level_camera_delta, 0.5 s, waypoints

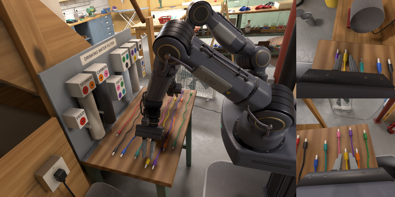R 91 569 945, 20 82 53, 94 0 -35, 20. L -73 576 505, -20 82 -54, -94 0 34, 20. Base. Camera 613, -6 52 85, 99 12 0

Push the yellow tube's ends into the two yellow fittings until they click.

R500526501501500500500 L500519500500500500500 B500500500
